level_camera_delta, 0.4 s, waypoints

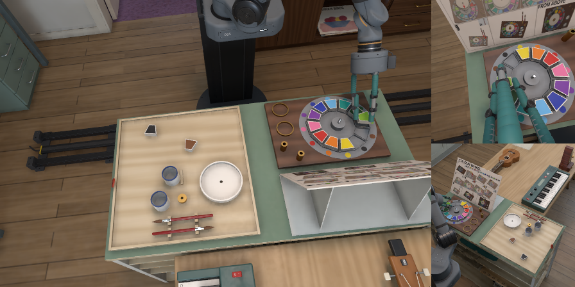R 431 808 549, 6 74 -67, -83 -34 -45, 44. Base. Camera 880, -6 87 50, 100 7 0

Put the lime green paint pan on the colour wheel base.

R500506501499500499490
